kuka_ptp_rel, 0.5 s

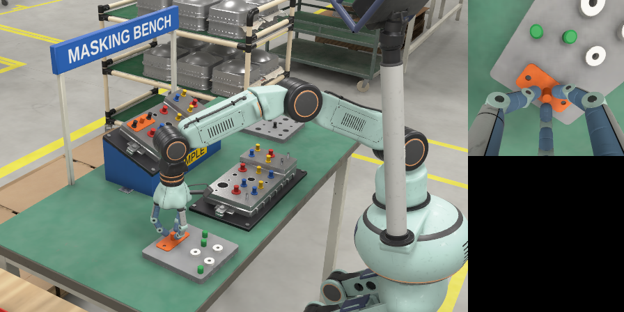R joints -53 50 52 -9 73 -41, 379 525 48, -1 -1 -100, -11 99 -1, 19, tips 0 -16 147, 16 9 147, -16 9 147. Torso joints 169. Base. Camera -379 1573 949, 43 -77 -46, -86 -51 4

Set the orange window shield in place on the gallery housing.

PTP_REL {A1 0.13, A2 0.30, A3 0.06, A4 0.00, A5 -0.36, A6 -0.07}
GRIP(0.0)
SET_thumb({thumb_x 0.0, thumb_y 5.1, thumb_z -0.6})
SET_index({index_x -3.8, index_y -2.3, index_z -0.5})
SET_middle({middle_x 3.1, middle_y -2.1, middle_z -0.6})
